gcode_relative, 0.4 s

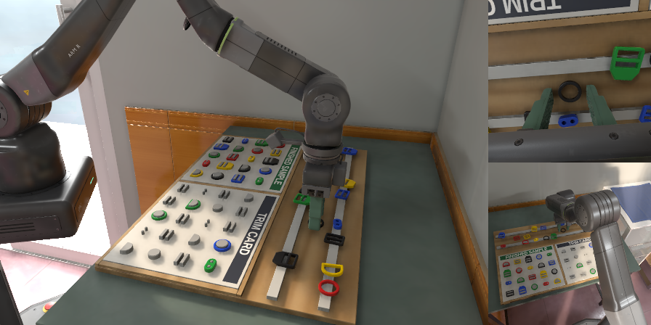R 652 -260 28, -1 0 -100, 43 90 0, 42. Camera 430 -854 439, 13 89 -43, 99 -15 -2

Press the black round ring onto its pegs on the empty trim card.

G91 G1 X-0.1 Y0.7 Z-3.7 A0.0 B0.0 C0.0 S22.0
